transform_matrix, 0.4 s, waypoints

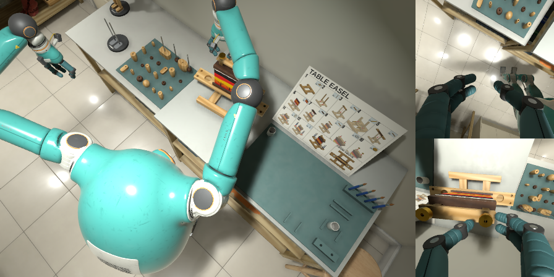R 622 -103 299, 2 -1 -100, 13 99 -1, 37, tips 0 -27 145, 12 26 146, -12 27 146. L 341 441 302, 0 0 -100, 0 -100 0, 30, tips 0 25 146, 12 -23 147, -12 -23 147. Base. Camera -25 -278 1102, 33 13 -93, 32 -95 -2
right matrix: -0.991 0.131 0.023 0.622 0.131 0.991 -0.014 -0.103 -0.025 -0.011 -1.000 0.299; gripper: 0.037; thumb: 0.000 -0.027 0.145; index: 0.012 0.026 0.146; middle: -0.012 0.027 0.146
left matrix: 1.000 -0.003 -0.002 0.341 -0.003 -1.000 -0.001 0.441 -0.002 0.001 -1.000 0.302; gripper: 0.030; thumb: 0.000 0.025 0.146; index: 0.012 -0.023 0.147; middle: -0.012 -0.023 0.147
base: 0.000 0.000 0.000

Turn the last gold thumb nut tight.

right matrix: -0.721 -0.693 0.009 0.624 -0.693 0.721 0.001 -0.103 -0.007 -0.005 -1.000 0.300; gripper: 0.036; middle: -0.012 0.026 0.146
